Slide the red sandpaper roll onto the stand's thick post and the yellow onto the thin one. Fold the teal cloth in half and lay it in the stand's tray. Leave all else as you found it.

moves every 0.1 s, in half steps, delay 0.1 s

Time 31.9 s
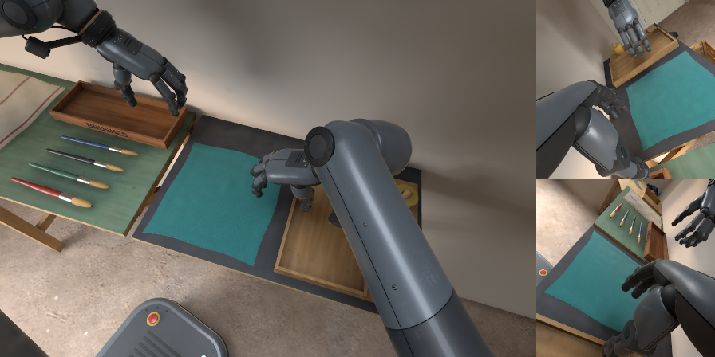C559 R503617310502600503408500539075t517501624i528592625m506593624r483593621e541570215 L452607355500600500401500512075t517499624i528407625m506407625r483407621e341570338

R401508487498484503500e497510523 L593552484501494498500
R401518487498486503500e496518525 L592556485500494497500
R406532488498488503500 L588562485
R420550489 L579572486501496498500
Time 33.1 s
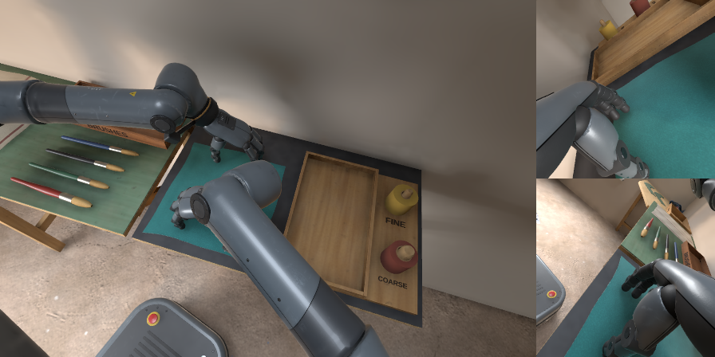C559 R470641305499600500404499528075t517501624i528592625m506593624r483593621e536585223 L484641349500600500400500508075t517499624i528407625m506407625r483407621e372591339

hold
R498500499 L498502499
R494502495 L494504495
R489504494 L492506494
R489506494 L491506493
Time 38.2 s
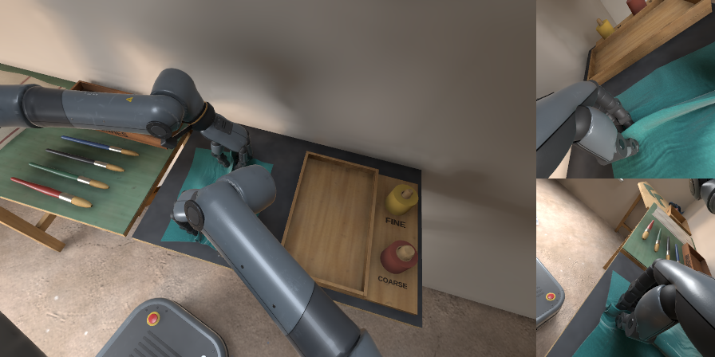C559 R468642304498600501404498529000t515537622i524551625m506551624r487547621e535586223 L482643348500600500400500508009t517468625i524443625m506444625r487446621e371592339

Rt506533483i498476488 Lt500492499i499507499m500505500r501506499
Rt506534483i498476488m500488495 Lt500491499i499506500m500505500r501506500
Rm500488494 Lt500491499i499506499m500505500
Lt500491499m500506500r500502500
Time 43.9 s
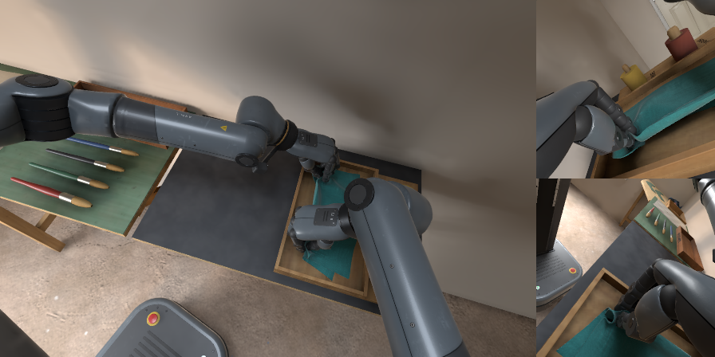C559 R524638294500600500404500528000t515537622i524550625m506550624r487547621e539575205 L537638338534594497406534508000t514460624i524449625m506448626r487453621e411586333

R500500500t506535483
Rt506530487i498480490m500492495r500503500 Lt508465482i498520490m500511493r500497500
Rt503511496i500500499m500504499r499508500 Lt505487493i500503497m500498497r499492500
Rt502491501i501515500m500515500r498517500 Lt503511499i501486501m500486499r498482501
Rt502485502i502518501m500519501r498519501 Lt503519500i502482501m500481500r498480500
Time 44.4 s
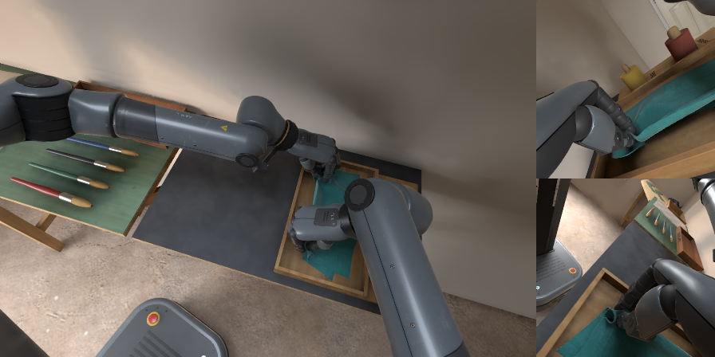C559 R524638294500600500404500528000t515538622i524552625m506553624r487552621e539575205 L537638338534594497406534508000t514459623i524448625m506445625r487448621e411586333

Rt502481502i502520500m500516500r499512500 Lt503522501i502480500m500483500
Rt500489501i501510500r499509500 Lt501512501i501489499m500492500r499492500
Rt500497500i500503499m500504500 Li500496499r500497500
Rm500504501 Lm500501500
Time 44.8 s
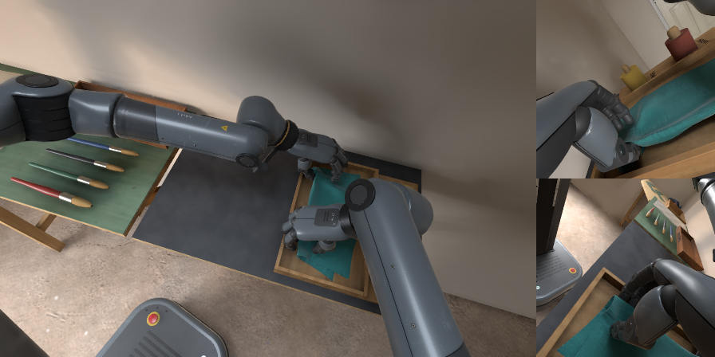C559 R524638294500600500404500528032t517522624i526572625m506569624r485569621e539575205 L537638338534594497406534508034t517478624i526428625m506428625r485430621e411586332

Rm500504501 Lt500499500i500501500
Rm500504501
R497488500m500505501 L497490500t499499500
R497468500 L497472500
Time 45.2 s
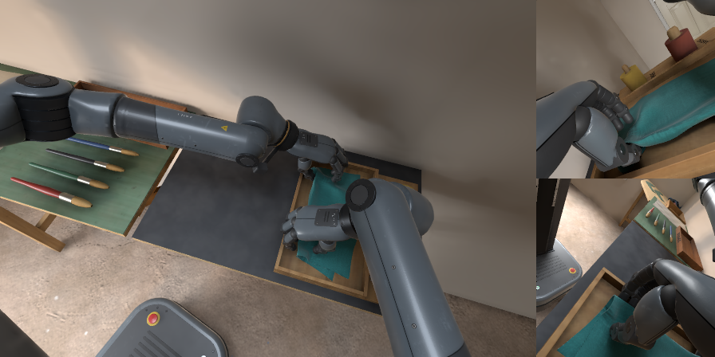C559 R524636294499600500404499528033t517522624i526571625m506573625r485571621e539575205 L536637338534594497406534508032t517477624i526429625m506429625r485429621e410586333

R500444500m500501501 L500450500
R501424498m500498500 L500432500
R502416497 L496424499
R505414494e505460494 L490422500
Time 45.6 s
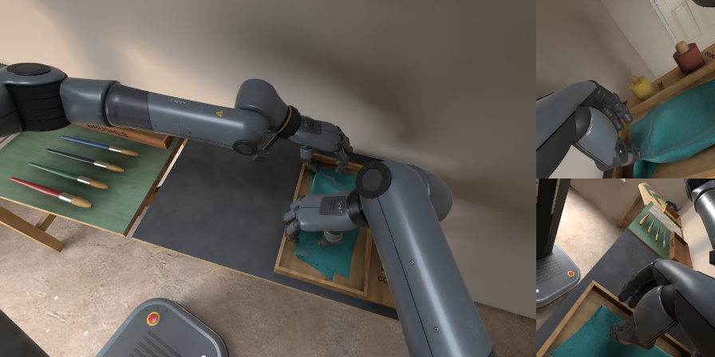C559 R524622294500600500404500528033t517522624i526571625m506572625r485571621e540568204 L536624338534594498406534507032t516477624i526429625m506429625r485429621e409581336

R512416484t500494500i501506500m500505500r499506500e503456487 L475428503t500506500i501494500m500494500r499494500
R521416473t500489500i501511500m500511500r499511500e500452474 L452436506t500512500i501489500m500489500r499488500
R522430472t500484500i501516500m500516500r499513500e498456476 L433446509t501516500i501484500m500484500r499486500
R520448475t500482500i502517500m500517500r499516500e496470482 L419456510t501518500i502483500m500483500r499484500
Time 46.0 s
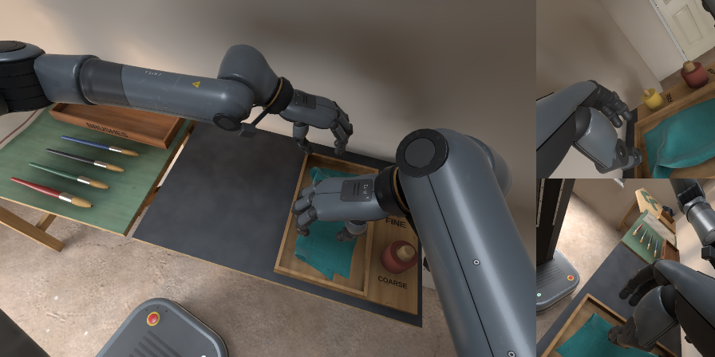C559 R528605289500600501404500528052t517513624i527581625m506582625r484581622e540558199 L527609339534594498406534507052t516487624i527418625m506419625r484418621e399576342

R512470484t500481500i502518500m500518500r498517499 L416464511t500518500i502484500m500482500r498482500
Rt500482498i501514500m500518499r499516499 L419470510t500518498i501486500m500482500r498481500
Rt500487497i501510499m500514499r499514500 L431476510t500514498i501490500m500486500r499489500
Rt500492498i501507499r499509500 L451480508i501493499r499492500
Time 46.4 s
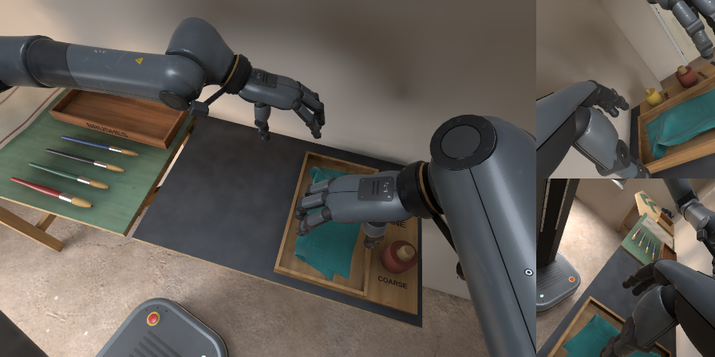C559 R530601287500600500404500528095t517491623i529601625m506604624r482602621e539556198 L510602341534594498406535507095t517509623i529398625m506396625r482397621e382574346

Rr500505500 L473490502i500495499
Ri500503499
L498500499500500500500
hold
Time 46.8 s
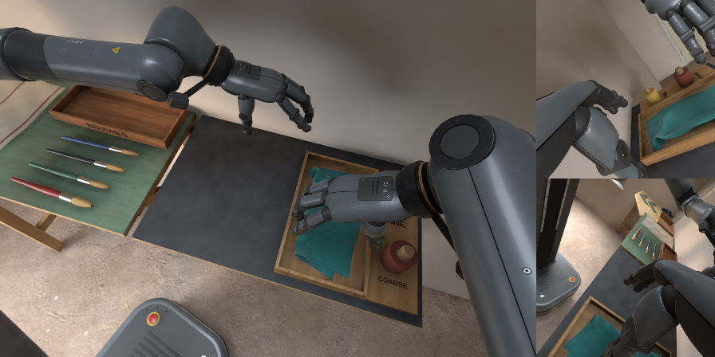C559 R530601287500600500404500528096t517487622i529606623m506607624r482607621e539556198 L506601341534594498406534507096t517513622i529396624m506393625r482393621e378573347

hold
R500498500
hold
hold
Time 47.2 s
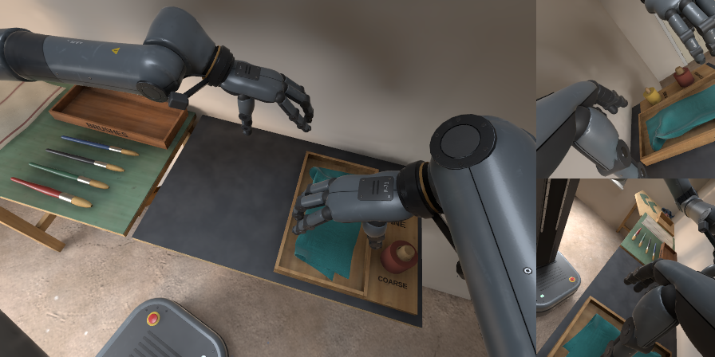C559 R530601287500600500404500528096t517487622i529606623m506607624r482607621e539556198 L506601341534594498406534507096t517513622i529396624m506393625r482393621e378573347

hold
hold
L500500500
hold
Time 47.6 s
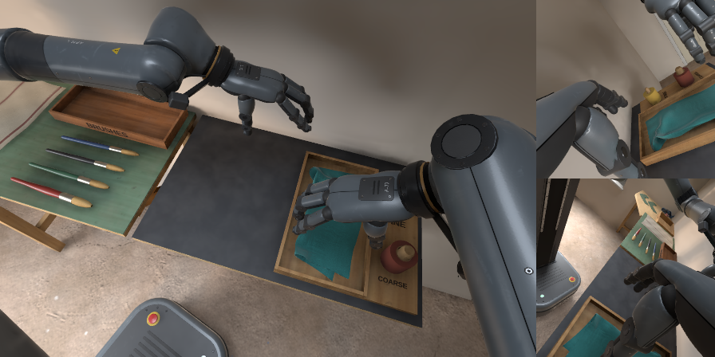C559 R530601287500600500404500528096t517487622i529606623m506607624r482607621e539556198 L506601341534594498406534507096t517513622i529396624m506393625r482393621e378573347

hold
hold
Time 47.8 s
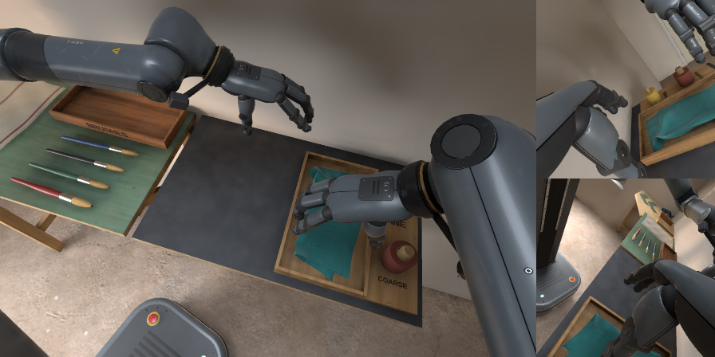C559 R530601287500600500404500528096t517487622i529606623m506607624r482607621e539556198 L506601341534594498406534507096t517513622i529396624m506393625r482393621e378573347

hold
hold
hold
hold
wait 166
done
